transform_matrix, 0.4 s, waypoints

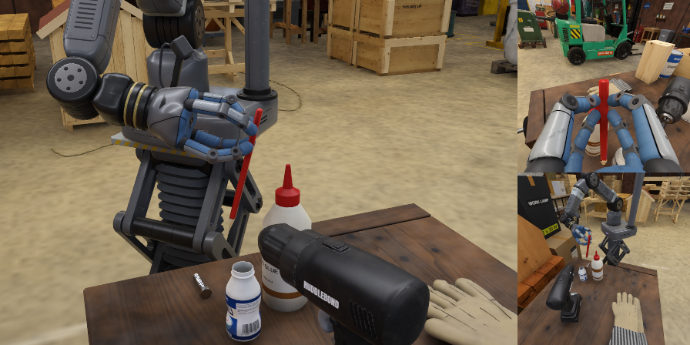R 371 327 257, -27 93 -24, 78 7 -62, 17, tips 0 -15 123, 15 0 122, 0 15 122, -15 0 122. Camera 935 594 466, -84 -37 -39, -41 91 0
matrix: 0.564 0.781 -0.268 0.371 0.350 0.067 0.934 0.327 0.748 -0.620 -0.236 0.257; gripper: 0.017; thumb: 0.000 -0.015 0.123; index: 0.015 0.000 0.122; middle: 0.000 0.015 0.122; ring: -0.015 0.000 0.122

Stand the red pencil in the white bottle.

matrix: 0.664 0.722 -0.195 0.408 0.204 0.076 0.976 0.330 0.719 -0.688 -0.097 0.259; gripper: 0.002; thumb: 0.000 -0.010 0.120; index: 0.009 -0.001 0.119; middle: 0.000 0.010 0.119; ring: -0.009 -0.001 0.119
